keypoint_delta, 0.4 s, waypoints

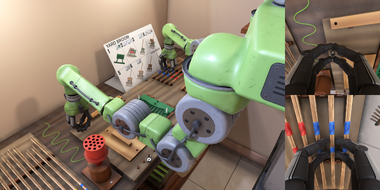R 149 706 1206, 0 100 1, -77 -1 63, 13, tips 18 -15 147, 18 14 147, -18 14 147, -18 -14 147. L -277 667 668, 0 100 -4, 75 3 66, 0, tips 18 5 145, 18 -5 145, -18 -6 146, -18 7 146. Base. Camera 748, -1 60 80, 100 2 0

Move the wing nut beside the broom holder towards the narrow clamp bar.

R500502500504501496497501502t500500500i500503501m500504501r500496501 L479523501502499511502500511t500489495i500516491m500519491r500481490 B500500500
